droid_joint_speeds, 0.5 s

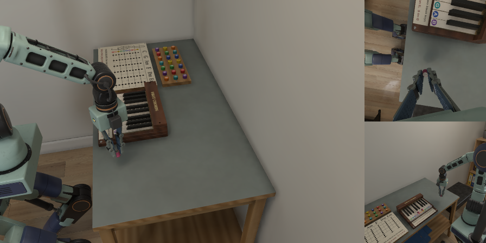R joints 74 21 76 126 -27 53 -97, 384 -50 100, 0 -1 -100, 90 43 -1, 15. Torso joints 222. Base. Camera 458 -790 839, 15 74 -66, 98 -21 -1

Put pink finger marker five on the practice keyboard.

[-0.96, 0.07, -0.19, -0.12, -0.04, 0.02, 0.63, 0.93, 0.000, 0.000, 0.000, 0.000]
